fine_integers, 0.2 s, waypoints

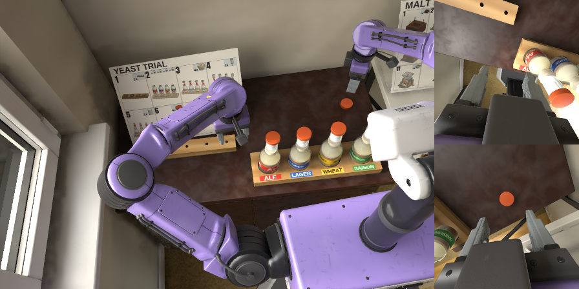R 612 -206 142, 0 2 -100, 89 -45 -1, 64. L 440 220 231, 0 0 -100, 0 -100 0, 60. Base. Camera -94 246 1193, 47 2 -88, -16 -98 -11
61232,-20604,14227,-26598,-16399,-116,6424,44031,21951,23055,31411,52,45,6001,0,0,0

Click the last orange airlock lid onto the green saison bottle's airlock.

61098,-20566,8511,-27782,-14714,-40,6424,44076,21934,23030,31408,52,31,6001,1,1,3
